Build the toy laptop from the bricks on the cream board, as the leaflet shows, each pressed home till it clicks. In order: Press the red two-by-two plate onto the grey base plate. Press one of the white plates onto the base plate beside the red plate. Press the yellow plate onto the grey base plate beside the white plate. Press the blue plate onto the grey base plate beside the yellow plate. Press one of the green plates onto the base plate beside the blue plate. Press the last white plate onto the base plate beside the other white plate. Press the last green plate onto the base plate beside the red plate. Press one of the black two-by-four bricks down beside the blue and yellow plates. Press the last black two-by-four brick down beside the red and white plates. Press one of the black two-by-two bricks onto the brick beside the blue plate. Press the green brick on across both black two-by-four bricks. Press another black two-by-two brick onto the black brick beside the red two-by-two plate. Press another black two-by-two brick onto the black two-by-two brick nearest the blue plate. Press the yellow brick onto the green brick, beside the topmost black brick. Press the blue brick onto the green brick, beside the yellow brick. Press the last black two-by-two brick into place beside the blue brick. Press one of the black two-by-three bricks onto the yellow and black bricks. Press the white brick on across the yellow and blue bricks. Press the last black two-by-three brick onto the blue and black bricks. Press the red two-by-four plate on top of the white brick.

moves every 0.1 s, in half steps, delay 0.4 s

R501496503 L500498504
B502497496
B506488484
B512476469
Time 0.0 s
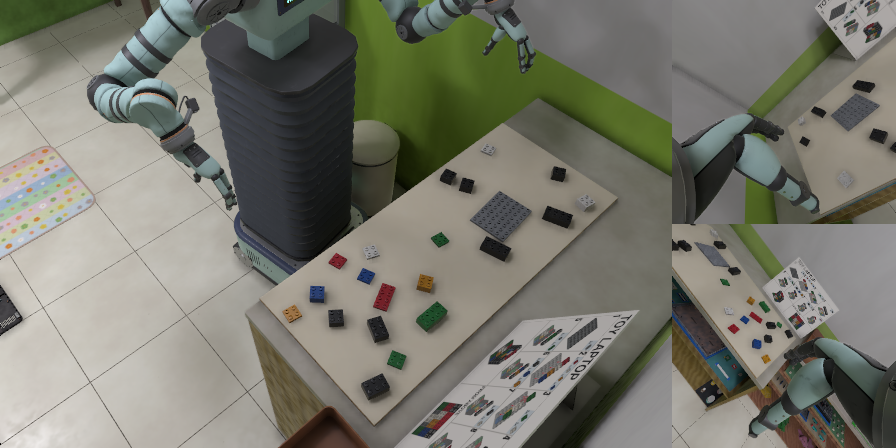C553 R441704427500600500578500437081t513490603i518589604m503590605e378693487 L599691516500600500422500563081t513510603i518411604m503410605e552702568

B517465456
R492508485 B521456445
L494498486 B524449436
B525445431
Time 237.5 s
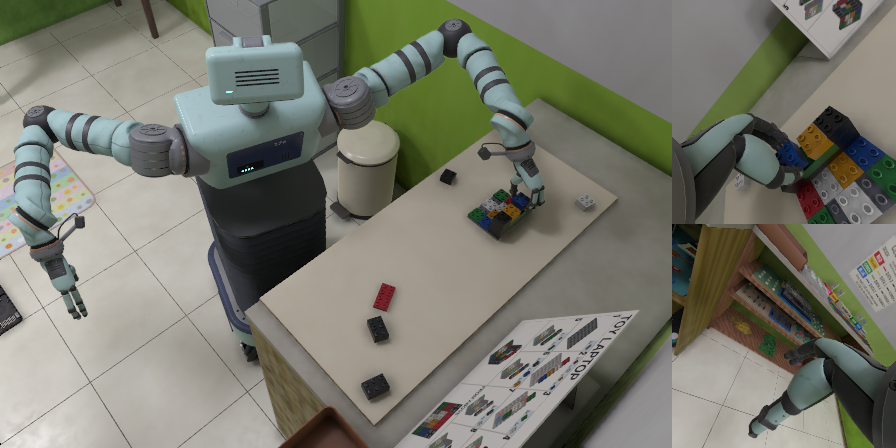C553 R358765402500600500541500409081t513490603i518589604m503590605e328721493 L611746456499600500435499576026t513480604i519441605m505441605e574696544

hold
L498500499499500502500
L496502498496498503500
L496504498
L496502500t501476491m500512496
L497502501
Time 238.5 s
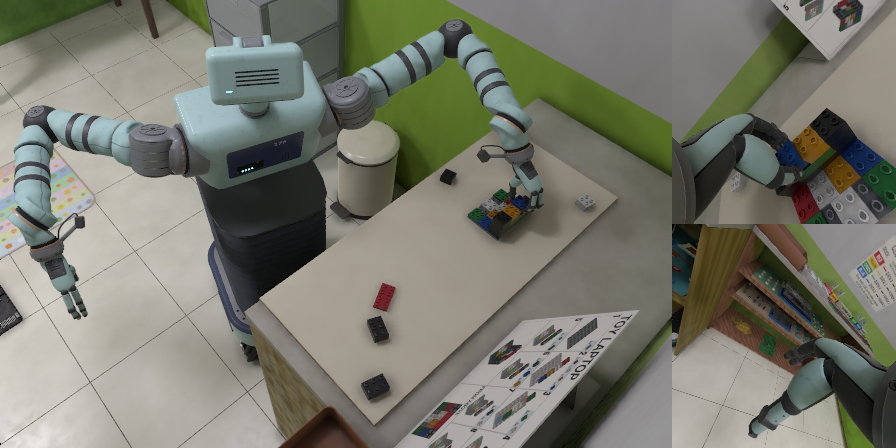C553 R358765402500600500541500409081t513490603i518589604m503590605e328721493 L610747455498600499434500575026t512480604i519441605m505441605e574696543

L498502504
hold
L501500503
hold
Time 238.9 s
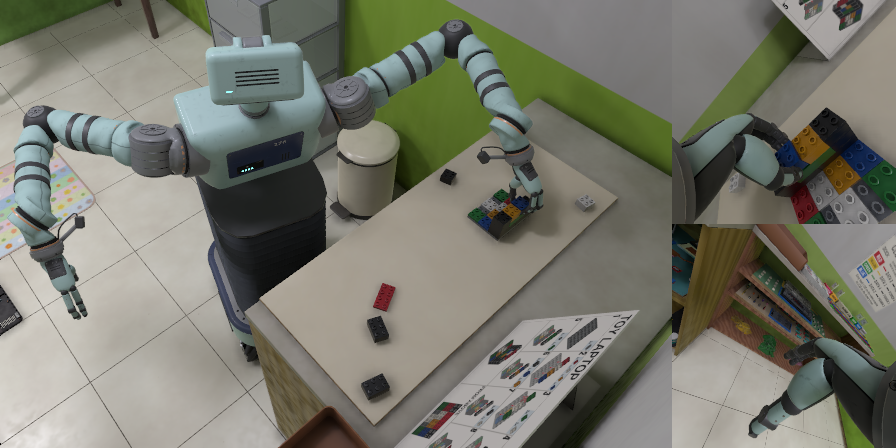C553 R358765402500600500541500409081t513490603i518589604m503590605e328721493 L611748454498600499434500575026t512480604i519442605m505441605e574696543

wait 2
L499506502t504469488i499517495m500516494
L499512502t504467486i498518494m499517493
L501516503i498518494
L501520503t504467486
L501522503
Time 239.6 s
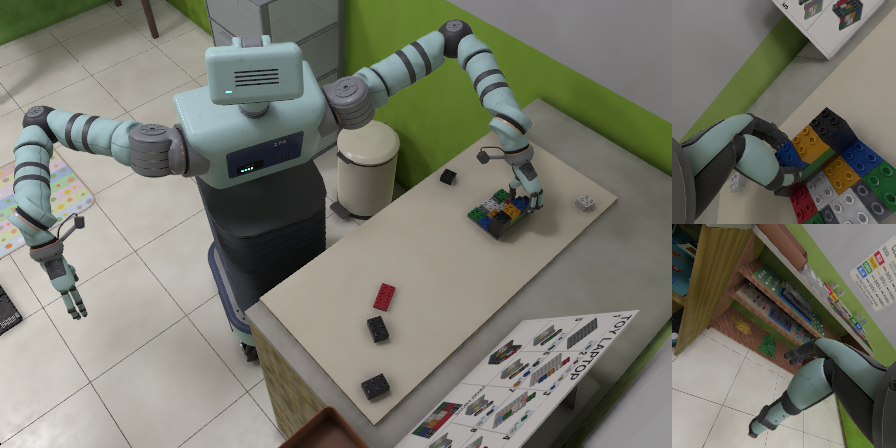C553 R358765402500600500541500409081t513490603i518589604m503590605e328721493 L611748454498600499434500575026t512480604i519442605m505441605e574696543

L501526503
L501528503501500503500
hold
hold
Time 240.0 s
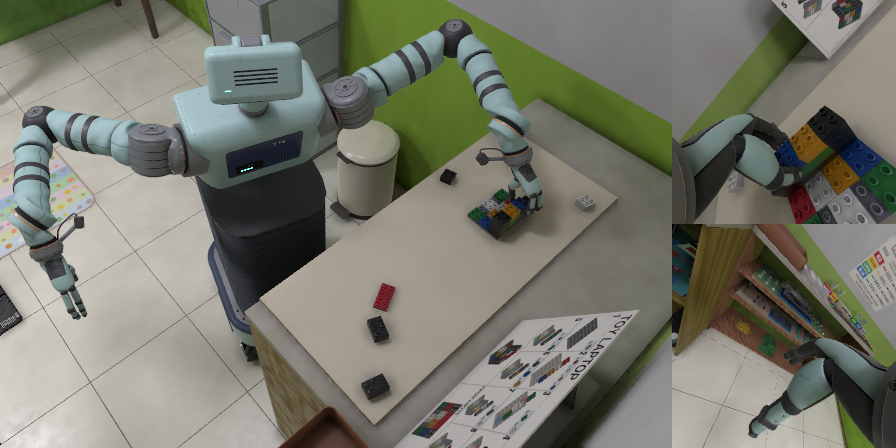C553 R357765402500600500541500409081t513490603i518589604m503590605e328721493 L610749454499600498434501575025t512480604i519442605m504442605e574696543

L501514503t504474491i499513497m500513496
L501504503t501491498i500504499m500505499e501508503
L501502503t500501500i500499500m500499500
Lt500501500i500499500
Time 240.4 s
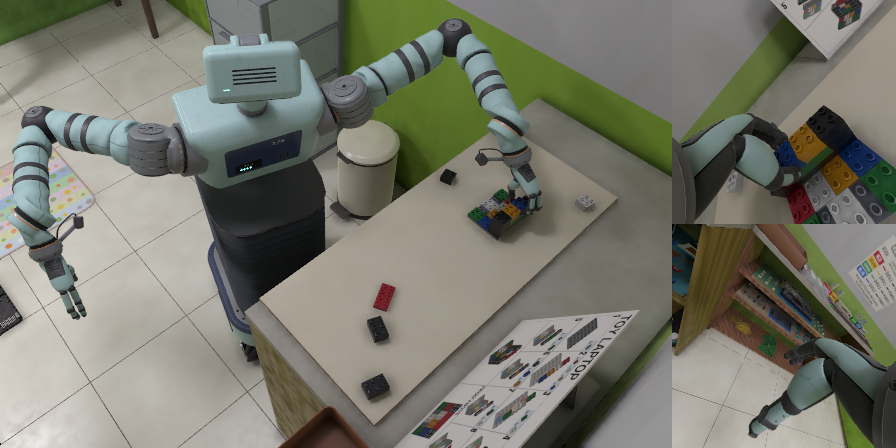C553 R357765402501600500541500409081t513490603i518589604m503590605e328721493 L610750454499600497434501575025t511479604i519442605m504441604e575696543

Lt500501500i500498500m500498500
Lt500501500i500498500m500498500
Lt500505500i500495500m500495500
Lt501505500i500495500m501495500
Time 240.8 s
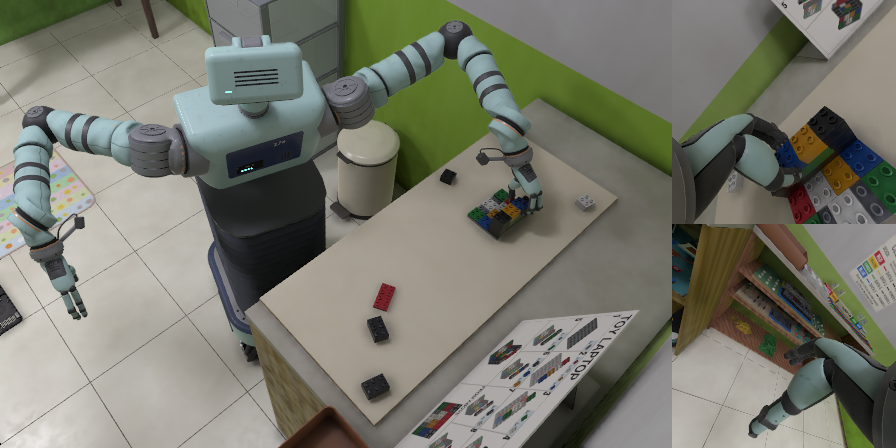C553 R358765402500600500541500409081t513490603i518589604m503590605e328721493 L611749454498600498434500575028t512481604i520441605m504441605e575697543

Lt501503500i500498500m501497500
L499494502t501503500i500497500m501497500
L499478502500496500500t500504501i500496501m500496501
L499460502500488500500
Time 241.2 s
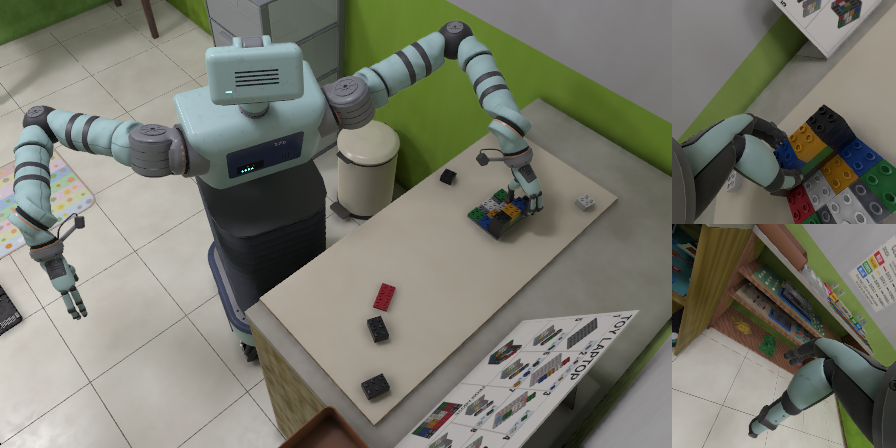C553 R358765402500600500541500409081t513490603i518589604m503590605e328721493 L611750454498600498434500575033t511483604i520438605m504438604e575697543

L498448499500476500500i500498500
L499440497500468500500
L501428489501464498500t501500500
L502424479501462498500
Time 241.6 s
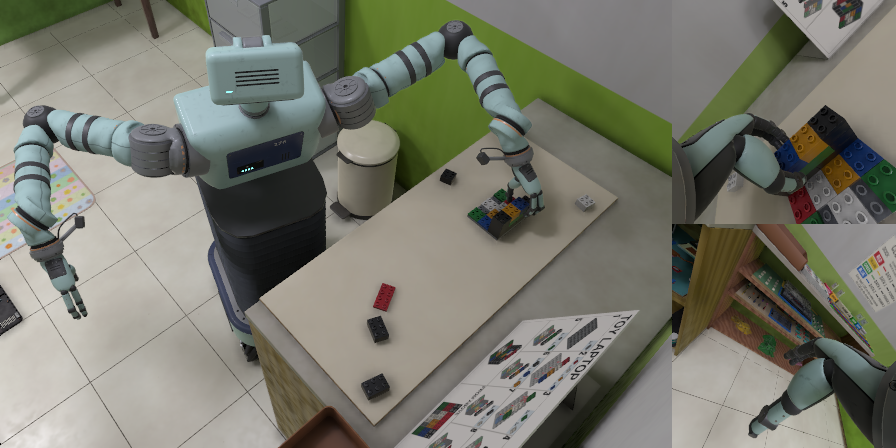C553 R358765402500600500541500409081t513490603i518589604m503590605e328721493 L611748455498600498433500575042t512488604i520433605m505433605e574697543

L505430464501460498500
L506442451502462501500
L499470438500462500500
L486500441501462498500
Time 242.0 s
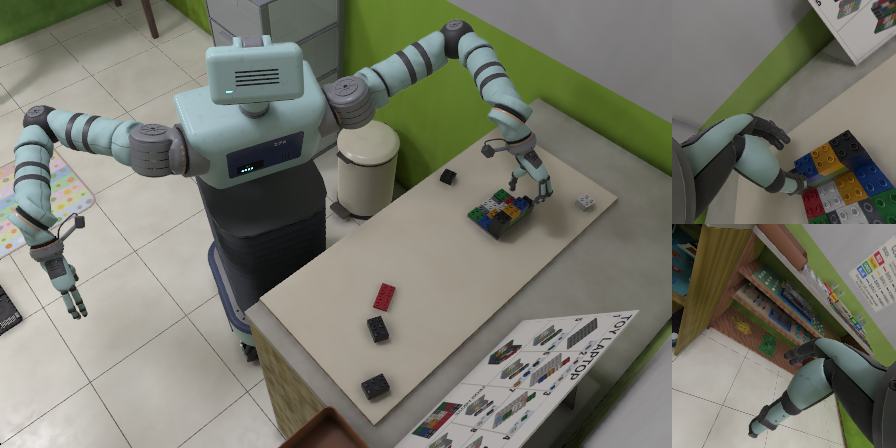C553 R358765402500600500541500409081t513490603i518589604m503590605e328721493 L611738454498600498421500561047t512490605i520432605m505431605e575695541

L466522478501462498500
L451536520501462498500
L447534549501462498500
L449526562500462500500
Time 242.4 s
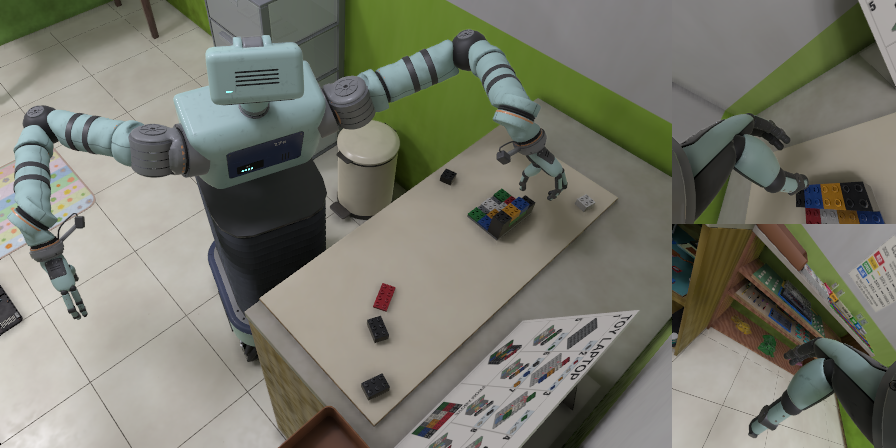C553 R358765402500600500541500409081t513490603i518589604m503590605e328721493 L612724443499600498405499532047t513490605i520431605m505431605e581692525

L452522565502462501500
L453522568502462501500
L455520569502462501500
L455518571503462504500
